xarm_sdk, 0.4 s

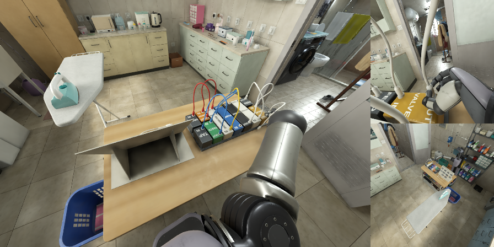R 379 -763 855, 87 -21 -44, -22 -98 3, 4, tips 14 27 90, 15 49 91, 6 37 60, -8 34 54. Base. Head -28 48. Camera 120 -41 1384, 59 -31 -74, -47 -88 0
arm.set_servo_cartesian([378.7, -762.9, 855.3, 175.7, -64.0, -8.8])
arm.set_gripper_position(38)
arm.move_thumb(14.5, 26.7, 89.6)
arm.move_index(15.3, 49.2, 91.3)
arm.move_middle(5.7, 36.7, 60.0)
arm.move_ring(-8.1, 33.7, 53.8)
base.move(0.0, 0.0, 0.0)
head.move(-28.0, 47.9)

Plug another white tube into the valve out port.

arm.set_servo_cartesian([380.6, -763.7, 855.0, 180.0, -59.9, -12.6])
arm.set_gripper_position(0)
arm.move_thumb(15.5, 35.7, 85.6)
arm.move_index(17.3, 39.2, 86.3)
arm.move_middle(5.7, 36.6, 55.8)
arm.move_ring(-8.1, 33.7, 50.3)
head.move(-27.9, 47.9)
